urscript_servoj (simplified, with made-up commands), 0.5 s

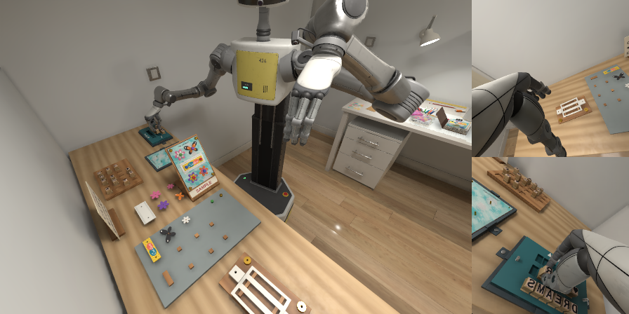R joints -29 40 24 122 39 -66 16, 344 -611 63, -1 0 -100, 95 -31 -1, 4, tips 16 37 134, 17 65 135, 7 48 68, -11 47 60. L joints 55 71 -15 121 73 -103 50, 593 356 474, 0 0 -100, -100 0 0, 104, tips 9 10 133, 25 -112 135, 7 -113 135, -11 -113 131. Torso joints 796. Base. Camera 1015 451 712, -65 -43 -63, -52 85 -4
right: servoj([-0.5074, 0.7041, 0.4264, 2.1370, 0.6849, -1.1580, 0.2764])
right: rq_move(246)
right: set_thumb([0.016, 0.037, 0.134])
right: set_index([0.017, 0.065, 0.135])
right: set_middle([0.007, 0.048, 0.068])
right: set_ring([-0.011, 0.047, 0.060])
left: servoj([0.9578, 1.2398, -0.2603, 2.1186, 1.2744, -1.7932, 0.8735])
left: rq_move(0)
left: set_thumb([0.009, 0.010, 0.133])
left: set_index([0.025, -0.112, 0.135])
left: set_middle([0.007, -0.113, 0.135])
left: set_ring([-0.011, -0.113, 0.131])
set_torso([0.796])
set_base([0.000, 0.000, 0.0000])

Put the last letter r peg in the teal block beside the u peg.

right: servoj([-0.5056, 0.6704, 0.4236, 2.1295, 0.6400, -1.1203, 0.2750])
right: rq_move(255)
right: set_thumb([0.017, 0.047, 0.131])
right: set_index([0.019, 0.055, 0.132])
